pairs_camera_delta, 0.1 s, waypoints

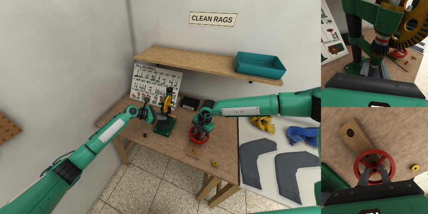R 233 162 748, 0 74 67, 67 50 -55, 32. L 20 56 771, 87 13 47, 28 64 -71, 27. Head -5 42. Camera 695, 0 -74 -67

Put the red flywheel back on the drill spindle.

R: position x=-1 y=-13 z=-11 rotation rx=+0.0 ry=+0.2 rz=+0.4 grip=-10 | L: position x=+0 y=+1 z=+2 rotation rx=-0.7 ry=-0.1 rz=-0.2 grip=-27 | head pan=+0.7 tilt=-0.1
